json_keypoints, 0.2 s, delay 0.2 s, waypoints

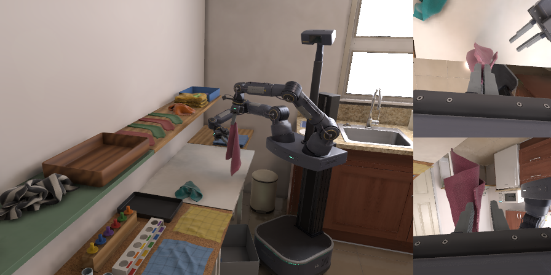R 400 -305 962, -2 93 -35, -100 -2 1, 27. L 451 -199 1135, 12 -12 -99, -73 -68 0, 3. Base. Camera 1532 1278 1670, -49 -81 -33, -86 51 1
{"right": {"points": [402.2, -417.3, 1004.5, 423.3, -304.6, 961.8, 376.0, -305.5, 962.1]}, "left": {"points": [437.0, -184.4, 1253.7, 442.7, -206.8, 1135.4, 459.5, -191.2, 1135.5]}, "base": [0.0, 0.0, 0.000]}

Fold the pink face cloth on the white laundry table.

{"right": {"points": [436.6, -386.1, 988.0, 440.9, -271.0, 946.9, 394.3, -279.0, 947.1]}, "left": {"points": [437.2, -183.6, 1253.6, 444.3, -205.2, 1135.3, 458.8, -191.5, 1135.4]}, "base": [-0.1, -0.7, 0.001]}
